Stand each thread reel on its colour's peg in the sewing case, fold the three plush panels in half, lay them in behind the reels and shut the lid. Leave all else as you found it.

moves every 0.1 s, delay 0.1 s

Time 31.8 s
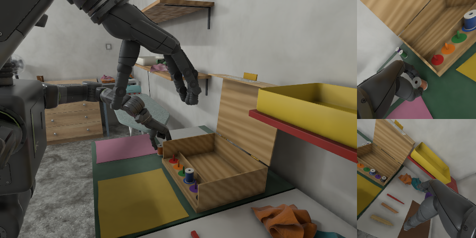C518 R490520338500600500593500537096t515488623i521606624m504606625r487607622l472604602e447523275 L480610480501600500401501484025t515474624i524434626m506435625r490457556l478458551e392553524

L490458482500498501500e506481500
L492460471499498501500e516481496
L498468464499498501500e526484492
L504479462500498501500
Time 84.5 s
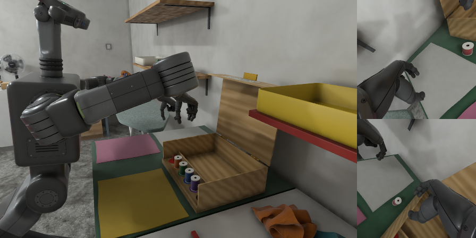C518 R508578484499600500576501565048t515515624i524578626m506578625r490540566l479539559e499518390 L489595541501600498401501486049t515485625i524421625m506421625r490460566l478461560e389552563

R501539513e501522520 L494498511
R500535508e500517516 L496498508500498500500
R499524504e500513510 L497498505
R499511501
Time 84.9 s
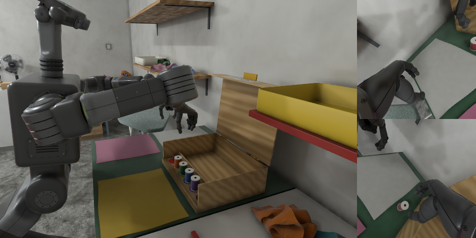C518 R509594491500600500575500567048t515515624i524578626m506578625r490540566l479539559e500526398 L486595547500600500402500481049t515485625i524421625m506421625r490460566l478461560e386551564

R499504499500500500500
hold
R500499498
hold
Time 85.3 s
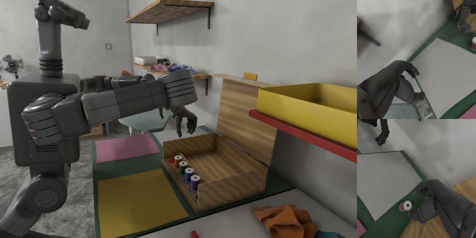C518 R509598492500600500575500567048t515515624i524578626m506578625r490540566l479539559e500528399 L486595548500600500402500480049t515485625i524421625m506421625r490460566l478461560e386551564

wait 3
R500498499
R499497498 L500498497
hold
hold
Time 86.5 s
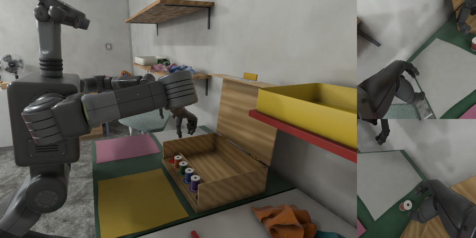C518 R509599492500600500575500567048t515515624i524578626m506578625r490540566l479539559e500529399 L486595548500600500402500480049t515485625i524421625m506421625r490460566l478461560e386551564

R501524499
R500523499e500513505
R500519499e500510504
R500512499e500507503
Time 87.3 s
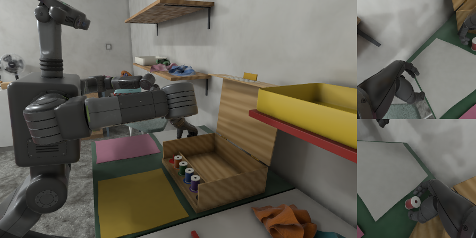C518 R509612491500600500575500567048t515515624i524578626m506578625r490540566l479539559e501536400 L486595548500600500402500480049t515485625i524421625m506421625r490460566l478461560e386551564

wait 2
Rt500505500i500494500m500495500
hold
Rt500505500i500494500m500495500
Rt500504500i500494500m500495500
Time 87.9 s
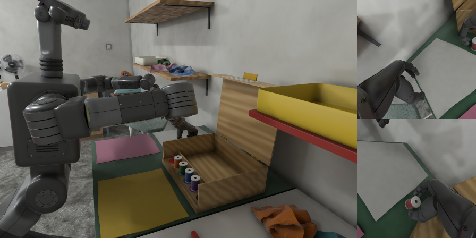C518 R509612491500600500575500567040t515519624i524573626m506575625r490540566l479539559e501537400 L486595548500600500402500480049t515485625i524421625m506421625r490460566l478461560e386551564

Rt500504500i500494500m500495500
Rt500504500i500494500m500495500
Rt500504500i500494500m500495500
Rt500504500i500498500m500495500
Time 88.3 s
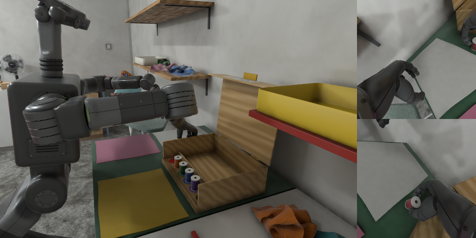C518 R509612491500600500575500567029t515523624i524567626m506569625r490540566l479539559e501537400 L486595548500600500402500480049t515485625i524421625m506421625r490460566l478461560e386551564

Rt500499500m500495500
Rm500495500
Rt500505499i500496499m500499499
Rt501511498i499494499m500499499r500500498l500500499
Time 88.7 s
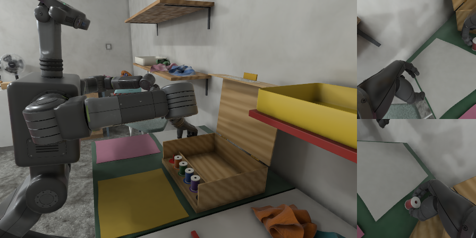C518 R509612491500600500575500567027t515522625i524565626m506563626r490540566l479539559e501537400 L486595548500600500402500480049t515485625i524421625m506421625r490460566l478461560e386551564

Rt501515497i499493498m500497498r500500497l500500497
Rt501514497i499492498m500495498r500500497
Rr500500497l501500497
Rr500500497
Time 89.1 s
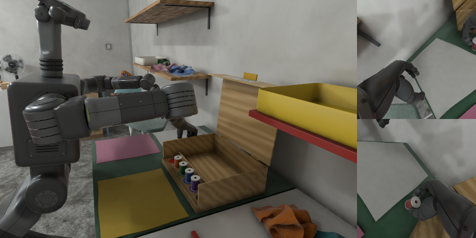C518 R509612491500600500575500567024t515525624i524564626m506564625r490540563l479539557e501537400 L486595548500600500402500480049t515485625i524421625m506421625r490460566l478461560e386551564

Rr500500497l501501498
Rt502513497r500500497l500500498
hold
Rr500501497l500500498
hold
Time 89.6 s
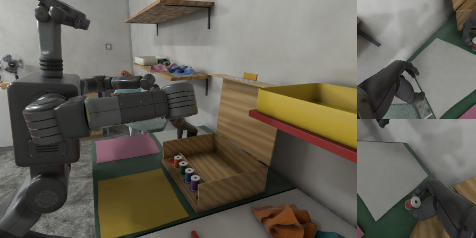C518 R509612491500600500575500567024t515525624i524564626m507564625r491540559l479539554e501537400 L486595548500600500402500480049t515485625i524421625m506421625r490460566l478461560e386551564

hold
Rr499501499l500501499
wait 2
Rt503513497r500501499l500501499
hold
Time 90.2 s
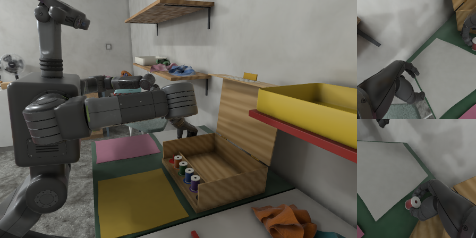C518 R509612491500600500575500567024t515525624i524564626m507564625r490542557l478540551e501537400 L486595548500600500402500480049t515485625i524421625m506421625r490460566l478461560e386551564

hold
R500490499
R499480500
R499470500
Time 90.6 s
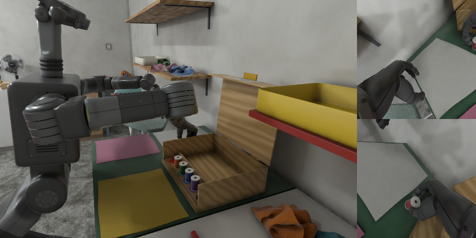C518 R509610492500600500575500567024t516525624i524565626m507564625r490542556l478541551e501536400 L486595548500600500402500480049t515485625i524421625m506421625r490460566l478461560e386551564

R497465499500501500500e498479497
R496461496500502500500e497476497
R494461494500503500500e497476494
R492462489500504500500e497477492
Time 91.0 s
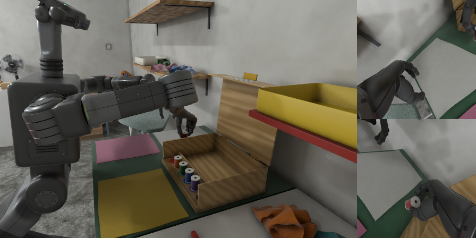C518 R508597491500600500576500565024t516525624i525565626m507564625r490542556l478541551e500528399 L486595548500600500402500480049t515485625i524421625m506421625r490460566l478461560e386551564

R489465484500505500500e498479488
R488475480500505500500e499483486
R489487476500506501500t501512497i498491497m500497499r500501500l500501500e500488485
R491494469500506501500
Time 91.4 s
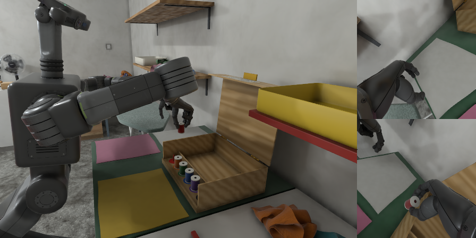C518 R504585485500600500580500560024t516525624i525565626m506563625r490542556l478541551e499520394 L486595547500600500402500480049t515485625i524421625m506421625r490460566l478461560e386552564

R492496463500507500500
R493498460500507500500
R493499460500507500500
R492505463499506500500e501498477
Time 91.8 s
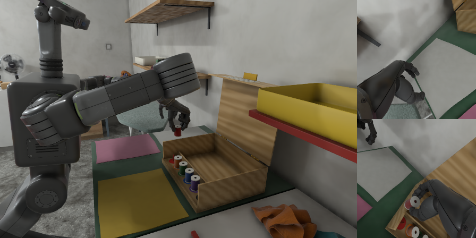C518 R501584473500600501585499553024t515525624i524564626m507563625r490543556l478542551e500517384 L486595547500600500402500480049t515485625i524421625m506421625r490460566l478461560e386551564

R490512468499506500500e501499483
R491521478499505501500
R493527487500504500500
R495527494
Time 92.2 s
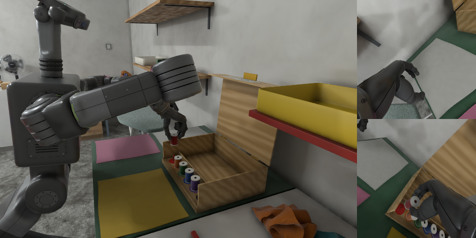C518 R497589461500600500589500546024t515525624i524564626m507563625r490543556l478542551e500518377 L486595547500600500402500480049t515485625i524421625m506421625r490460566l478461560e386551564

R497520499
R499510500
R499503500
hold
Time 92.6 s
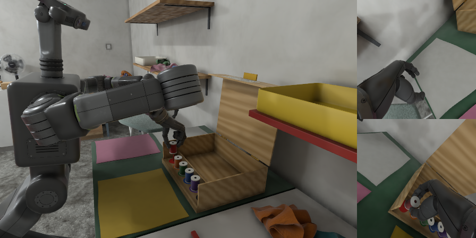C518 R496598460500600500590500544024t515525624i524564626m507563625r490543556l478542551e502523379 L486595548500600500402500480049t515485625i524421625m506421625r490460566l478461560e386551564

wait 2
R500500499
R501502498
R502504498
R501505498
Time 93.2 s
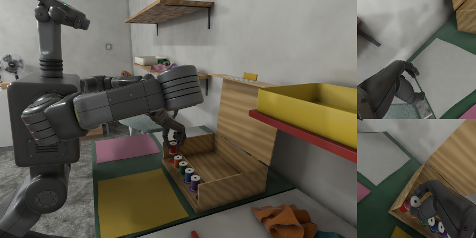C518 R496598460500600500590500544024t515525624i524564626m507563625r490543556l478542551e502524379 L486595548500600500402500480049t515485625i524421625m506421625r490460566l478461560e386551564

R500505499
R499505499
R500505499
R499505499
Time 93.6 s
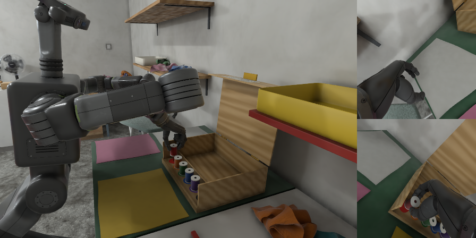C518 R496601460500600500590500544024t515525624i524564626m507563625r490543556l478542551e502525379 L486595548500600500402500480049t515485625i524421625m506421625r490460566l478461560e386551564

R499505499e500500503
R499505499
R500505499500500500500
R500505499
